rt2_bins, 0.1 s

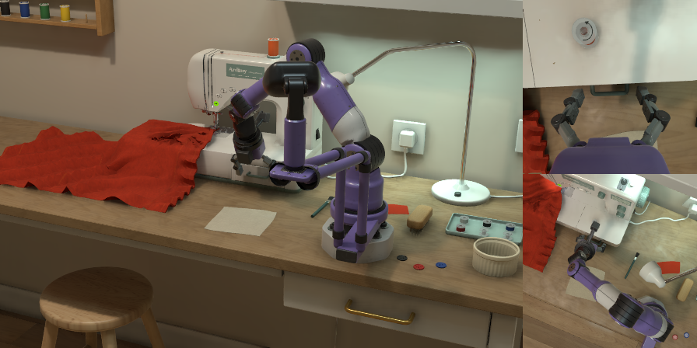R 309 -188 46, 0 -44 -90, -100 0 0, 78. Camera -388 1473 777, 35 -86 -37, -92 -38 0

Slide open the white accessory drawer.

0 128 128 128 128 128 128 103
